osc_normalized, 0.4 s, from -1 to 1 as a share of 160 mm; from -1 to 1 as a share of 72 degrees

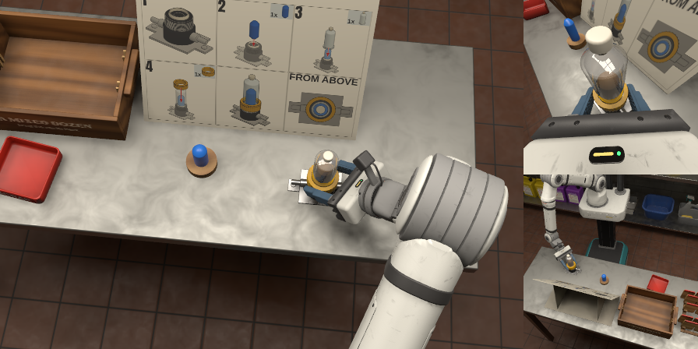R 592 -50 50, 47 63 -62, 79 -61 -1, 58. Camera 139 58 1192, 37 0 -93, 2 -100 0

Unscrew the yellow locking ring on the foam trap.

[-0.005, 0.001, 0.001, 0.002, 0.002, 0.251, -0.24]
